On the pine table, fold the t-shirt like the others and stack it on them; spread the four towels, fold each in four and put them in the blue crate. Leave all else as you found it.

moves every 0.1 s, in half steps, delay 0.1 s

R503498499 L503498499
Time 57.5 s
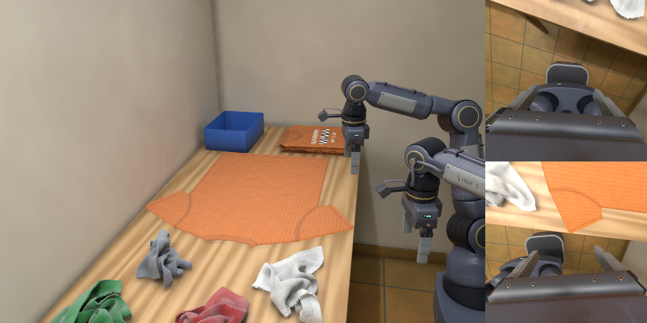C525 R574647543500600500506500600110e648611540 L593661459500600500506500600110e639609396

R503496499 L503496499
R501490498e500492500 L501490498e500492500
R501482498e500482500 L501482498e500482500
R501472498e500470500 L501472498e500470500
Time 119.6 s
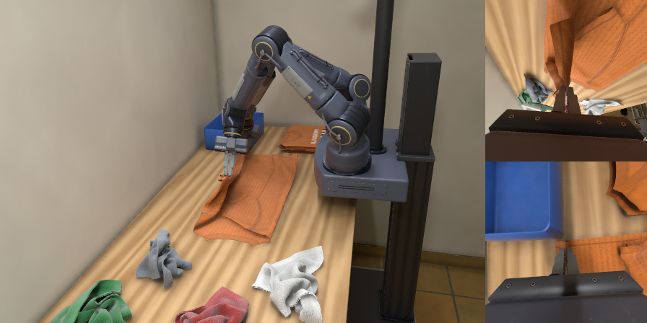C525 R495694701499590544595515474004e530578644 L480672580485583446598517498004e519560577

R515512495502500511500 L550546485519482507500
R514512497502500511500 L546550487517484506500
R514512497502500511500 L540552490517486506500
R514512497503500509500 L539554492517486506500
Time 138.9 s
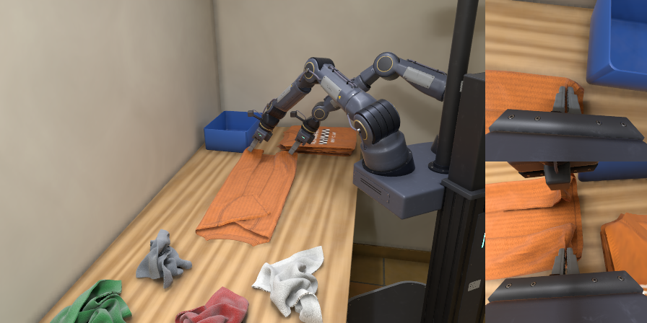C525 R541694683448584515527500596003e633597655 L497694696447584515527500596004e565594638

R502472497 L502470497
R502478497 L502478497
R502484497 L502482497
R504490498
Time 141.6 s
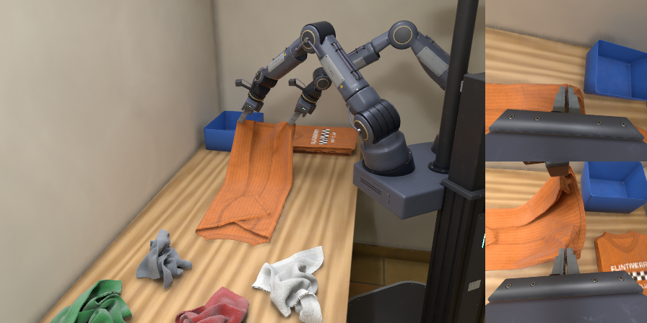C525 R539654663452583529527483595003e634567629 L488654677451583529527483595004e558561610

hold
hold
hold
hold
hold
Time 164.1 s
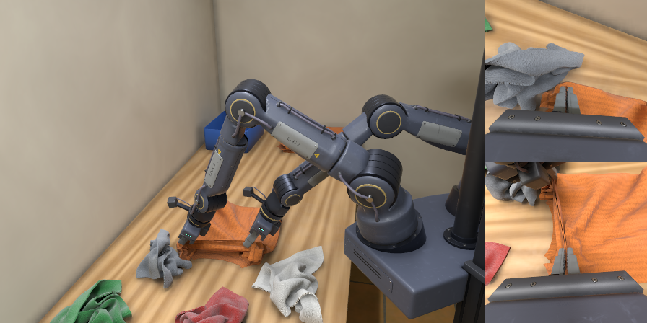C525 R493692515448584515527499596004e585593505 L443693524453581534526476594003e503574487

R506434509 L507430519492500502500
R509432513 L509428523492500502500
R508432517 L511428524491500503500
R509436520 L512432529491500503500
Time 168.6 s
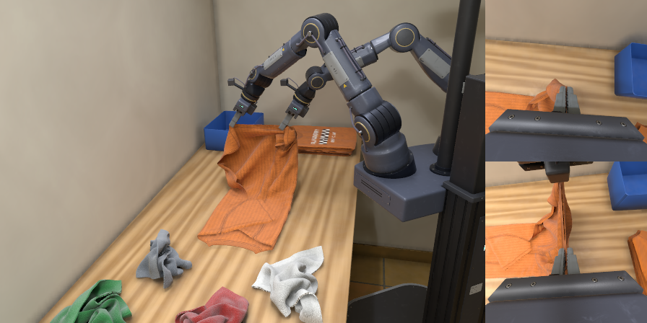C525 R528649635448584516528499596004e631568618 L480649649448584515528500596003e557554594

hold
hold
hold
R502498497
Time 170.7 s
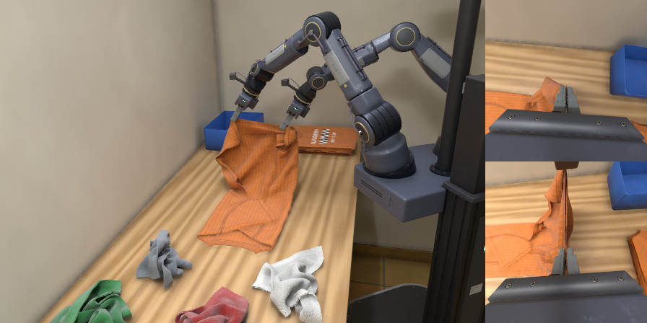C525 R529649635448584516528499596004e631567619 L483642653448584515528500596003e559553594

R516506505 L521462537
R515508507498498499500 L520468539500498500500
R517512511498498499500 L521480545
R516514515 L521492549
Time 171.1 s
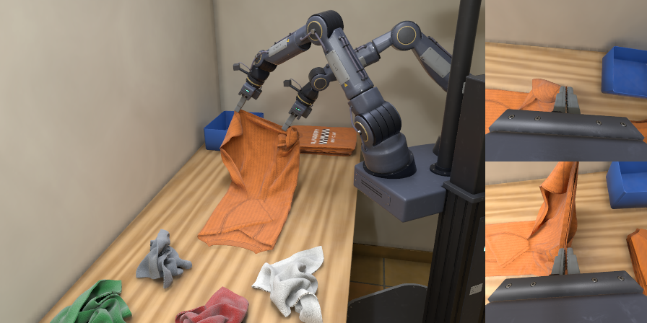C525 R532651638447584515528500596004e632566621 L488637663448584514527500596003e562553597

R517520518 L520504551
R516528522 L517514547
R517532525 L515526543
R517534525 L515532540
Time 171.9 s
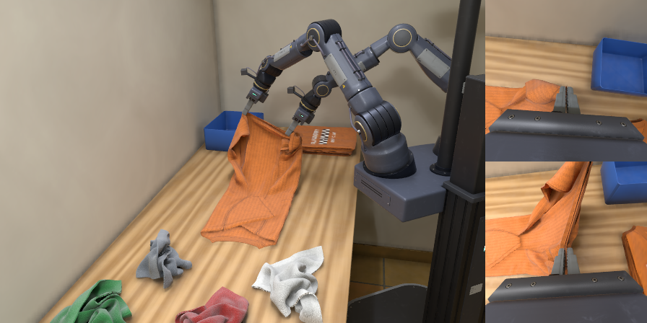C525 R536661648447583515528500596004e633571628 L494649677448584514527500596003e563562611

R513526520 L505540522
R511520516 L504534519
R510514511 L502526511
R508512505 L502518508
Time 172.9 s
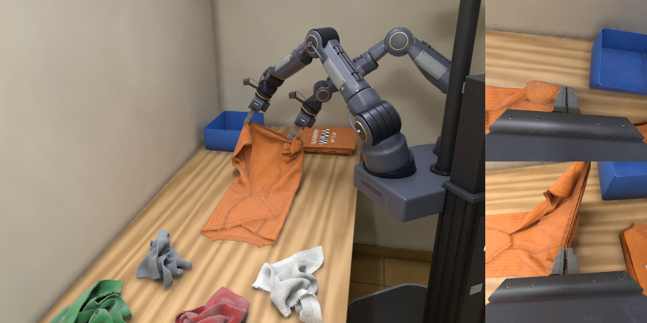C525 R537667653447584515528500596004e632573632 L495658682448584515527500596003e563567617

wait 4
L500498500
R506506502 L503504507
R509512508 L506514513
R512520515 L508524522
R511526519 L510530525
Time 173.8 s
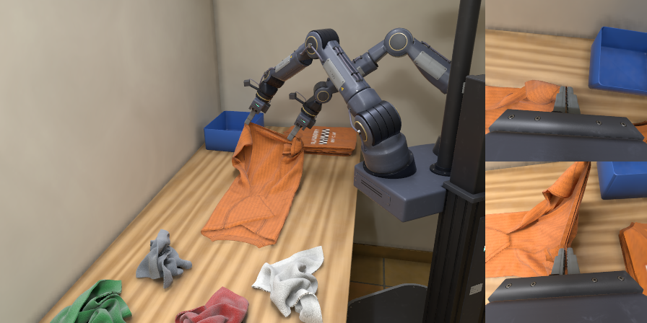C525 R538669655447584515528500596004e632575634 L495660684448584514527500596003e563570619

R514532523 L512538529
R514534523 L511542531
R515538524 L512546529
R512536522 L512546526
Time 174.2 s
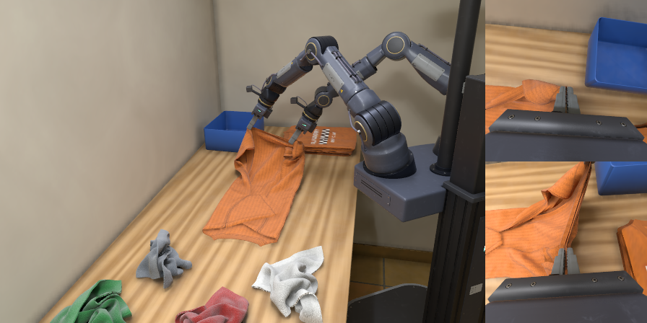C525 R540676661447584515527500596004e632579638 L498669690448584514527500596003e564577625

R513540520 L512546526
R511538519 L510550525
R513540518 L509550523
R512540515 L509552520
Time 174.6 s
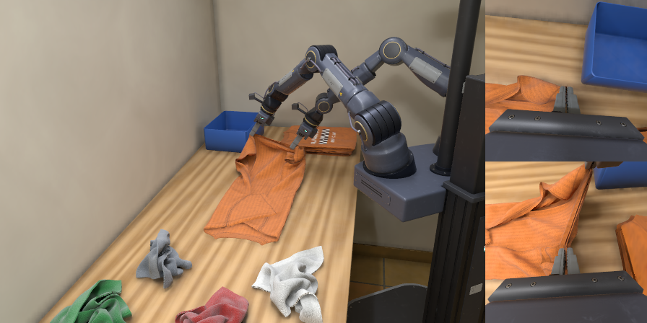C525 R542685666448584515527500596004e631584642 L500681696448584514527500596003e565586631

R512542515 L508552517
R510540514 L506552516
R511540512 L507552514
R511540509 L507554514
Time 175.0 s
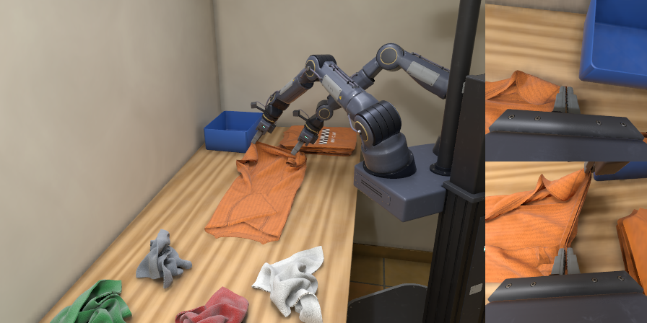C525 R543692668448584515527500596004e630590645 L501690699448584514527500596003e565595635

R509538508 L505548510
R507532507 L503542507
R508524503 L502530504
R507516500 L502522504
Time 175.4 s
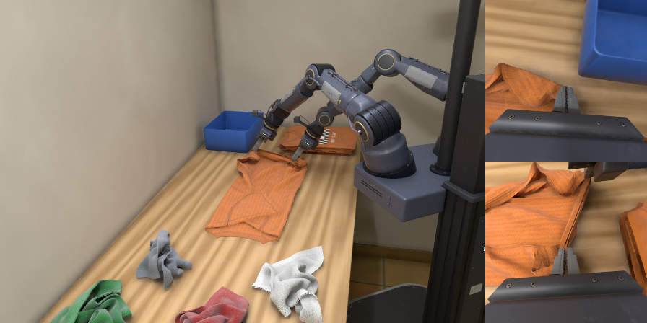C525 R544699670448584515528500596004e630595646 L502699700448584515527500596003e565603637

R506510499 L502510501
hold
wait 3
R505500496500500500510 L500498500501500503510
R505500496500500500503 L500498500501500503504
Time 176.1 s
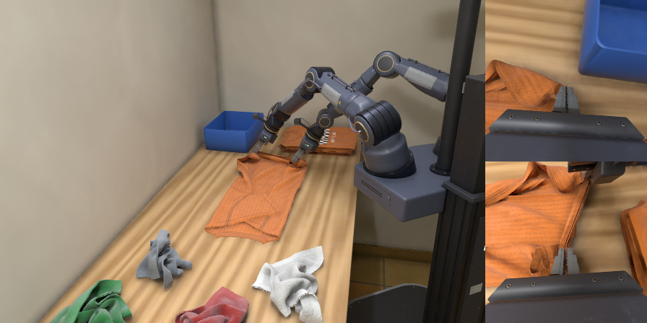C525 R544700671447584515528500596005e629596647 L503701701448584515527500596003e566604638

R505500496500500500509 L500496500500500500509
L500496500500500500500
R503500499
hold
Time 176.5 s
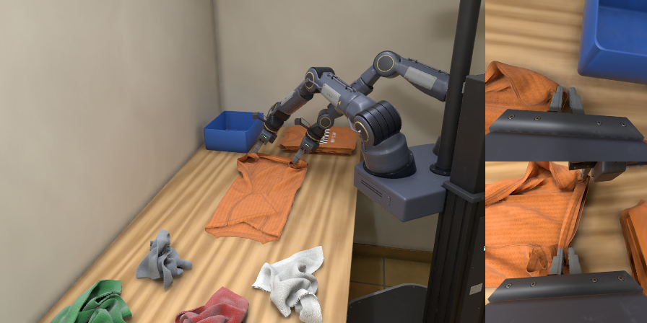C525 R544700670447584515528500596007e629596646 L502701701448584515527500596009e565605638

hold
hold
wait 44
R503498499500500500510 L503496499500500500509
hold
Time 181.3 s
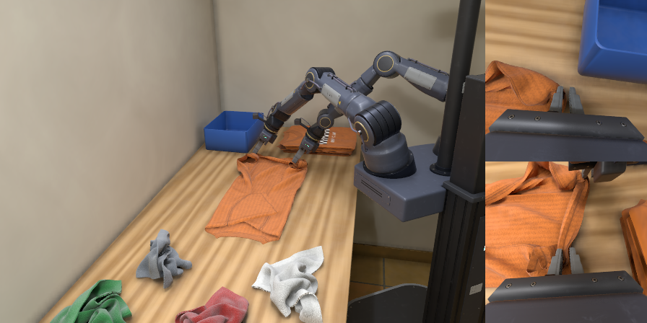C525 R544700671447584515528500596014e629596647 L502701701448584515527500596012e566605638

R507486500500500500517 L507486500500500500517
R513468501 L514470500
R519448500500500500503 L522450500502500501517
R523436501 L523438498
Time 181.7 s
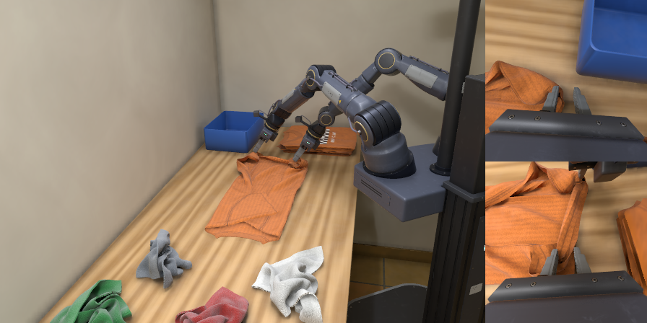C525 R546695671448584515528500596034e632591647 L504696701448584515527500596034e567600637

R527430503498502496500 L519430496497504498500
R528434508494506491500 L510430492491514492500e475450472
R529436514491512487503 L504428486487520487500e460450462
R528442516490512486500 L499432476487520487500e459454460
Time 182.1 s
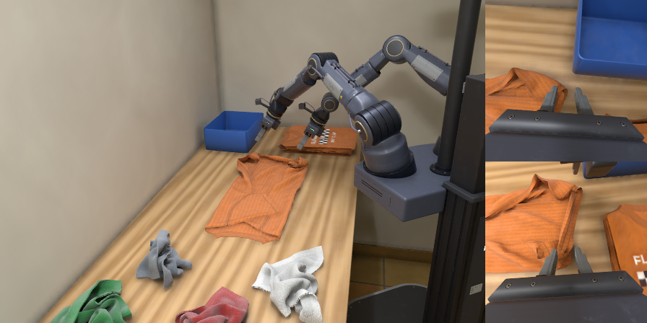C525 R552681673453587514532502595037e638581647 L507682700453587515535503594034e565588632

R529444518490512486500 L498434470487520487503
R531450522490512486500 L497436465487520487500
R529452526491512487500 L494438458487520487504
R528458527491510487500 L491444454488518490500
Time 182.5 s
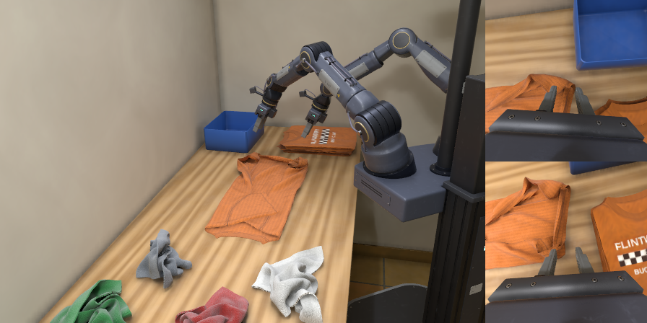C525 R557671677462592512540505591037e643576648 L505669693463592512549508587038e558578623

R527462529491510487503 L491448451489516491500
R526466533491510487500 L489448447489516491500
R522470528495510490500 L490452449490516489500
R519478526495508492500 L491462454491512492500
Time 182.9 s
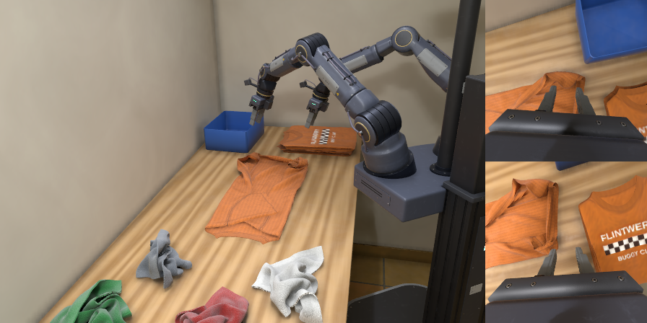C525 R562663684472596509548506588040e645576649 L503658682472596509560510579038e553571613

R515482521495506492500 L493470462493510493503
R514488519496504495500 L495476471
R509492508 L499484480497504498500
R505496503498502499500 L502492489498502499500
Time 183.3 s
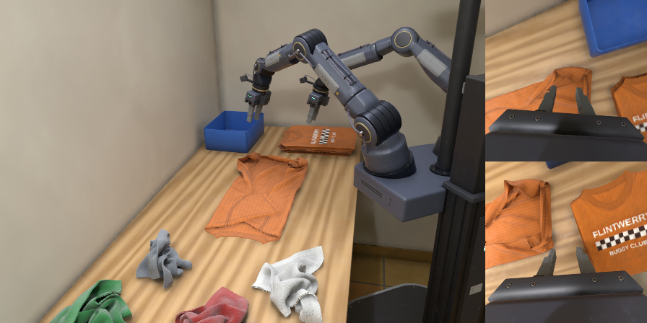C525 R564661687475596507550507586040e645577650 L501654677475596507564511576041e552568609

R503498499
hold
hold
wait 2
R497502493502498501505 L501502503500498500503
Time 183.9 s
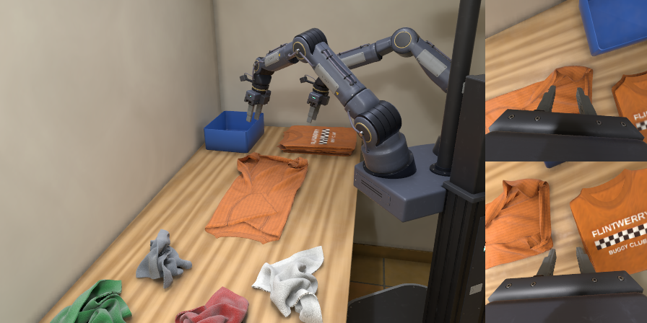C525 R564661688475597507551507586040e645577650 L501654677475597507564511576041e552568608

R490508486502498501512 L500508507501496498511
R484516478502498501500 L497514512501494498500
R478518474502498501522 L496516514501492498515
R476522470502496501500 L495518518501490498500
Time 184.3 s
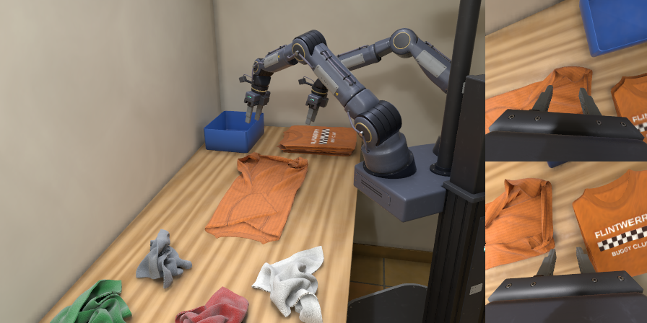C525 R561664685475596507549506587052e642578649 L500656679476597507562510578059e551571611

R474524467501496503512 L496522521502488497510
R472526466502496504500 L496524521504488498500
R471526464502496504509 L494522520504488498509
R471524464 L494520520503490499500
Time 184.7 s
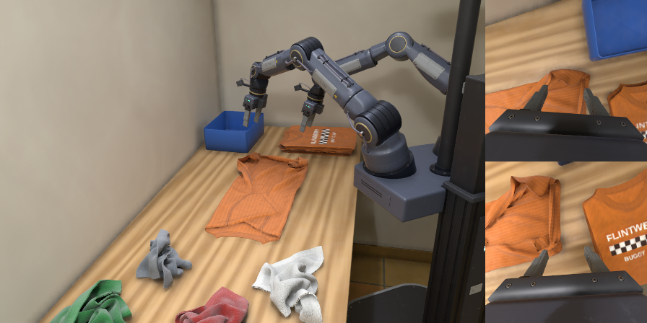C525 R555669678473596508547506588078e637581646 L499661683477597506555508583078e550578616

R472522466502498501510 L496522521502490497510
R472526466502496501500 L496524521502488497500
R472524466502496504506 L494522520502488497506
R475522469502496504500 L495520518501490498500
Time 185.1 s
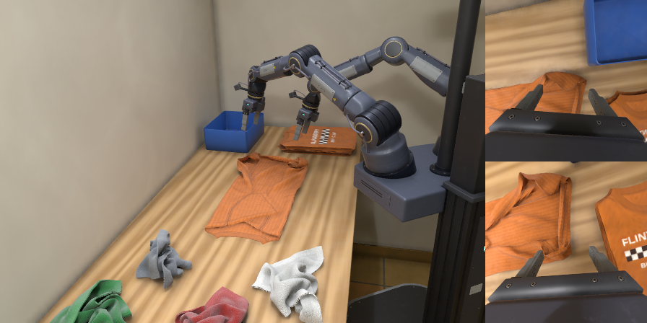C525 R548675670471596508545506589096e632585643 L497667688479598506548505588096e549586620

R480518473502498501504 L497516515503492499504
R485514479500498500500 L498512511503494499500
R490508486 L500506507
R495504492501498503500 L502502504500498500500
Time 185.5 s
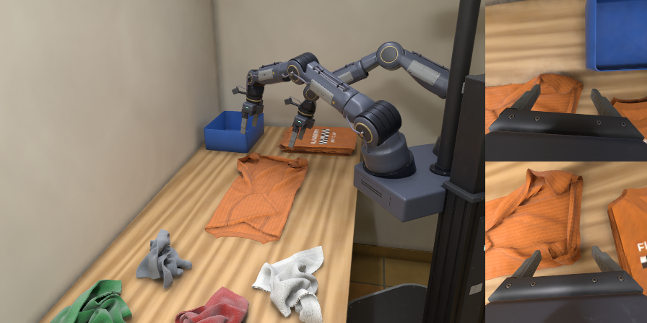C525 R544678667471595508543505590100e629588641 L496670691480598506544504590100e548591623

R500500496
hold
hold
hold
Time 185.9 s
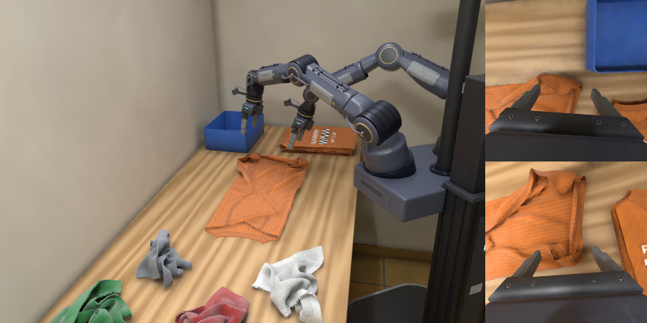C525 R544679666470595508543505590100e629588641 L496670691480598506543504590100e548591623

hold
R506498499 L505498496 B501500501
R508498495500502500500 L508498495 B503500502
R509498494 L509498497 B504500502
R509498494 L512498496500502500500 B505500503
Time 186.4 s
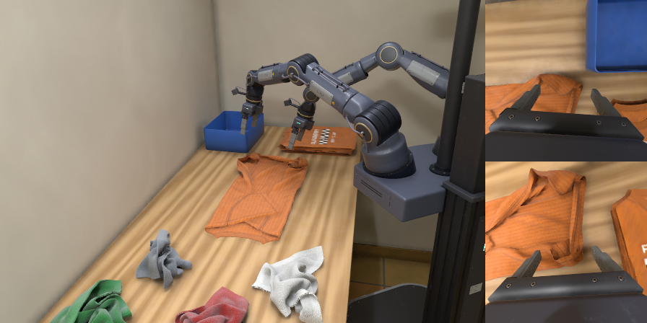C525 R544679666470595509543505590100e628587641 L496670691480598506543504590100e548590623

R512498493 L513498494 B506500504
R514498490500502500500 L516496494500502500500 B508500504
R515498491 L518496495500502500500 B509499504
R518498490500502500500 L519498493 B509499505
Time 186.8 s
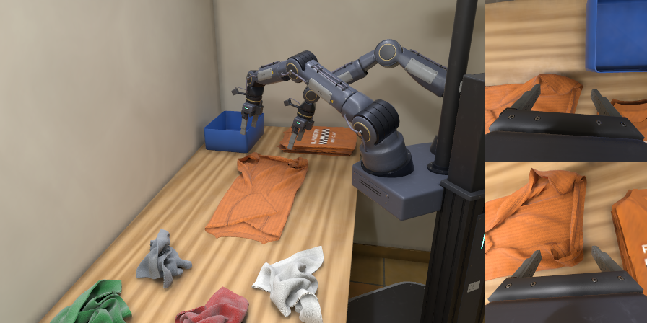C525 R544679666470595508543505590100e628584643 L496670691480598506543504590100e547587624

R519498489500502500500 L521498490500504500500 B510500507
R519498486500504500500 L523496491 B511500507
R519498486 L523498491500502500500 B512500507
R521498485500504500500 L525498490500502500500 B513499507
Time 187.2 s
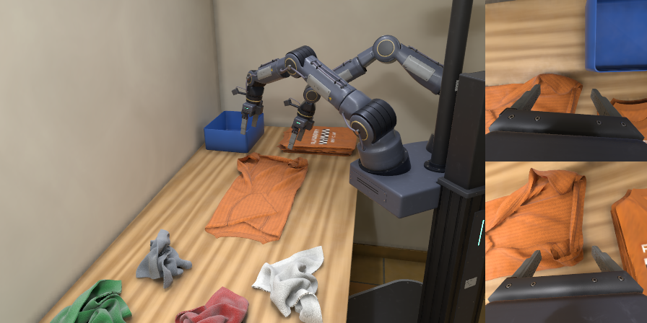C525 R544679666470595508543505590100e626581646 L496670691480598506543504590100e546583625

R524498485 L527496491500504500500 B514499508
R525498483500504500500 L526498488500504500500 B515499509
R527498484500504500500 L528498490500504500500 B515500509
R526498481500504500500 L529498488500504500500 B516500509
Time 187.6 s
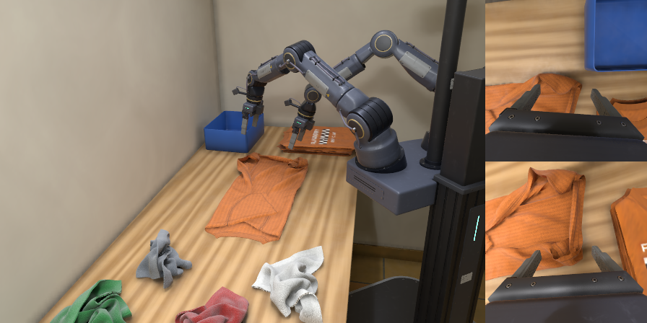C525 R544679666470595509543505590100e624576649 L497670691480598506544504590100e545579626

R526498481500504500500 L531496489500504500500 B516500510
R526498481500504500500 L532498487500504500500 B517500510
R529498481500504500500 L532498487500504500500 B517499510
R527498480500504500500 L532498487500504500500 B518499510
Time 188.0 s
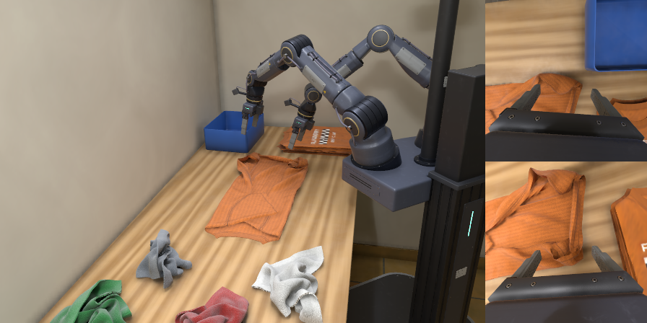C525 R544679666470595509543505590100e621572652 L497670691480598506544503590100e543574628

R529498481500504500500 L535496487500504500500 B518499511
R529498481500504500500 L535496487500504500500 B518500511
R530500479500504500500 L532500487500504500500 B518500511
R528498478500504500500 L532498487500506500500 B518500510
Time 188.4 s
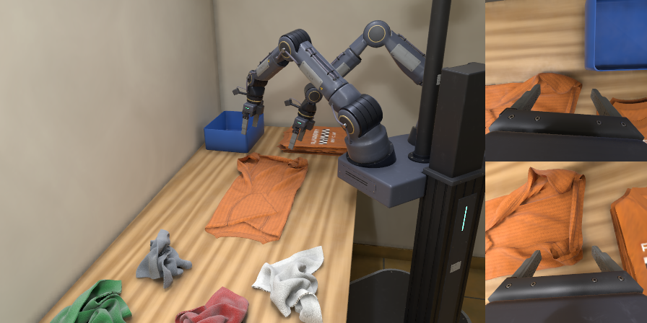C525 R544679665470595508543505590100e618568654 L497670691480598506543503590100e541570630

R529500481500504500500 L532498487 B518499510
R529498481500506500500 L535496487500504500500 B518499511
R529498481 L535498487500504500500 B518499511
R530498479500504500500 L533498486500504500500 B518500510
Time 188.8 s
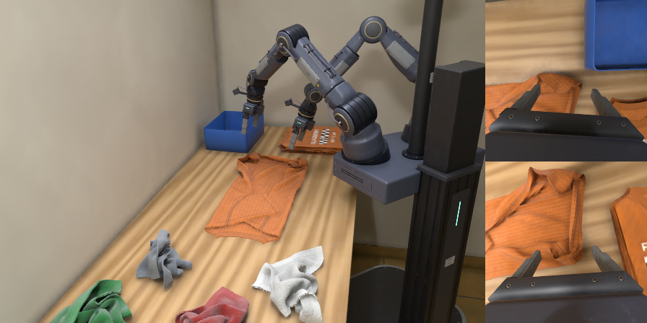C525 R545679665470595509543505590100e615565656 L498670691480598506544503590100e539566632

R529498481500504500500 L532498487500504500500 B518500510
R526498481500504500500 L531498489499504502500 B517500510
R526498481500504500500 L529498488499504502500 B516499510
R527498484500504500500 L530498491500504500500 B515499509
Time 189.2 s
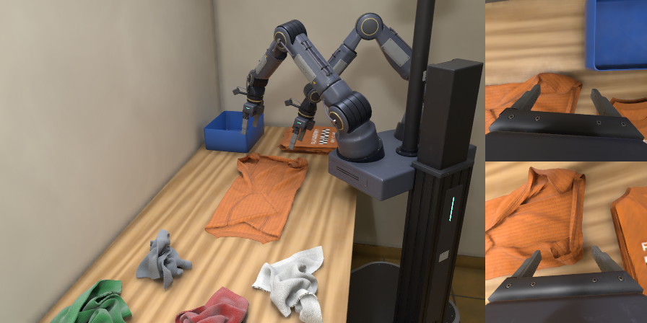C525 R545679665470595508544506590100e611561658 L497670691480598506544504590100e538563634

R525498483500504500500 L531498489500504500500 B515499509
R522500484500504500500 L528498490500504500500 B515500508
R521500485 L525498490500504500500 B514500508
R523498486500502500500 L523498491 B513500508
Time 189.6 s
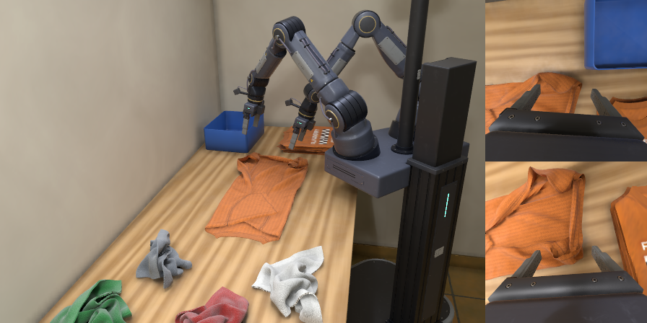C525 R545679666470595509544505590100e608559659 L498670691480598506544504590100e536560635

R521498485500504500500 L523498491500502500500 B512499508
R519498489 L522498492500504500500 B511499506
R518500490500502500500 L520498494 B510500506
R516498489 L519498493500502500500 B510500506
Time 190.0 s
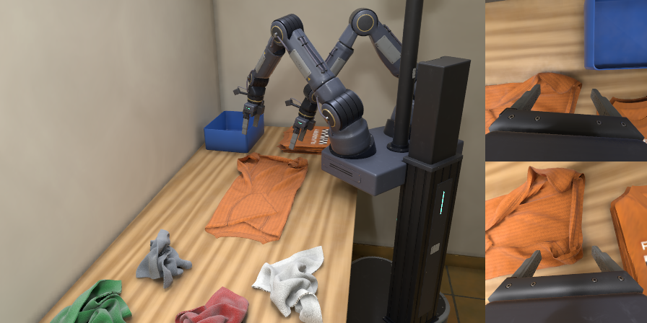C525 R545679666470595508544506590100e607558659 L498670691480598506544504590100e535558637

R515498488500502500500 L516498494500502500500 B509500505
R513498491 L515498495 B507500504
R512498493500502500500 L515498495 B506500503
R510500492 L512498493500502500500 B505500503
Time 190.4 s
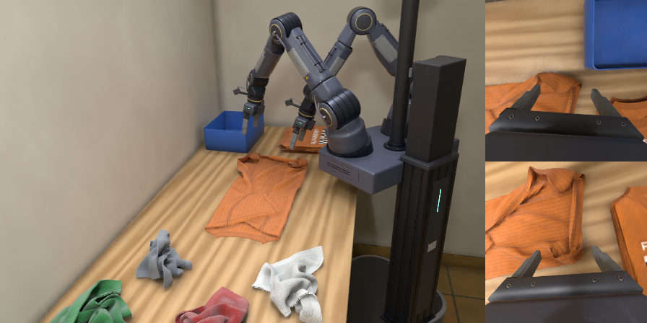C525 R545679665471595508544506590100e605557659 L498670691480598506544504590100e534557638

R508500495 L509498497 B504500503
B503500502
R506498499 L506496499
hold
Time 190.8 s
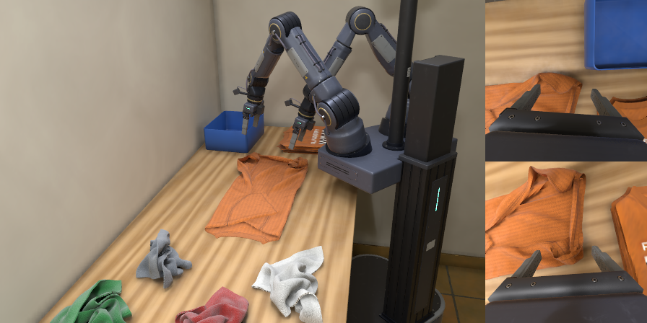C525 R545679666471595508543506590100e604557660 L498670691480598506544504590100e534557638

hold
hold
hold
R501498498500502500497 L501498498500506500497
R502498497498504499495 L500498496498514499494
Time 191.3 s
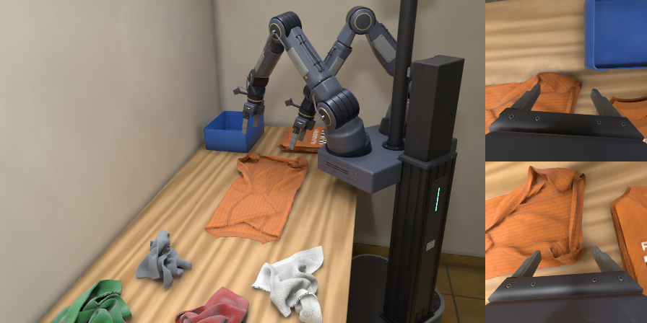C525 R545679665471595508543506590100e604557660 L498670691480598506544504590100e534557638

R500500496498506499500 L501498491497522498500
R500500496498506496500 L501500491497528498489
R499500494498508496500 L502502489495534497500
R499500494498508496492 L500502488495536497495
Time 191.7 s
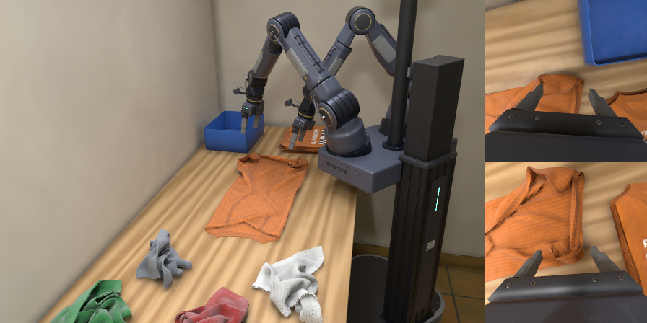C525 R545679665473596508547506588095e604557659 L497670690483598507559505581089e531557635

R497500493497508498500 L500500488495538497500
R498500492495510497496 L499502490495536497495
R500500493496510495500 L500502488495538497500
R499500494498508496496 L500504488495536497495
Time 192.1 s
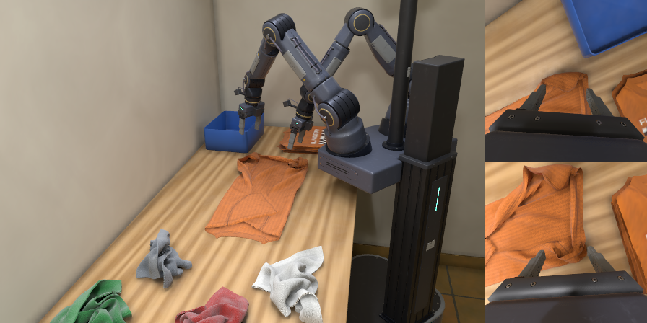C525 R544679663476597507553507584083e603558659 L497671687487599507578506562079e527558631

R499500494498508496500 L500504488495538497500
R499500494497510498496 L501506491495538497495
R499502494497510498500 L501504491495538497500
R499502494496510495496 L502504489495538497495
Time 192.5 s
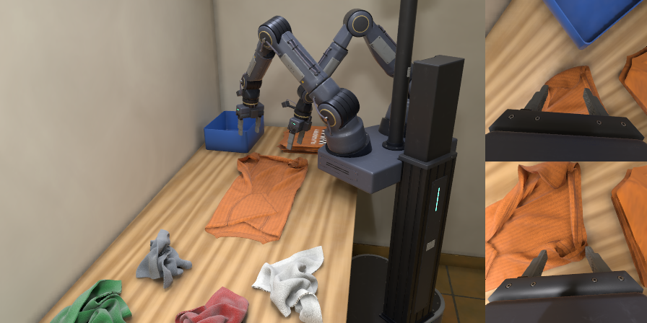C525 R543680662479597507559507581075e602559659 L497672685491599507592505539069e523560628

R499502494496508495500 L502506489495536497500
R499502494498508496496 L501506491495538497496
R499502494497508498500 L501506491495538497500
R499500494497510498496 L501506491495536497495
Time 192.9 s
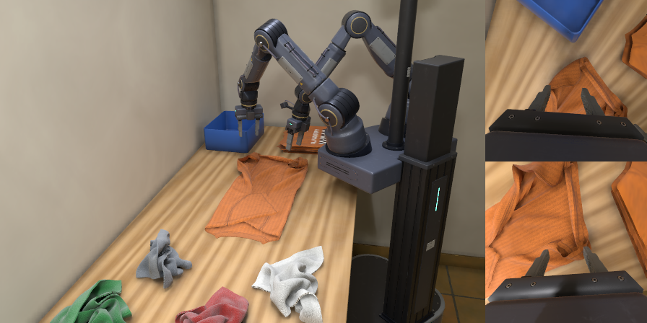C525 R542680661482598506564507577067e600560659 L496674683496600505599504512060e520562626

R500500496498510496500 L503508492495536497500
R500502493498508496497 L501508491495538497495
R500504493496508495500 L503506492495538497500
R499502494495510497496 L503506492495538497500
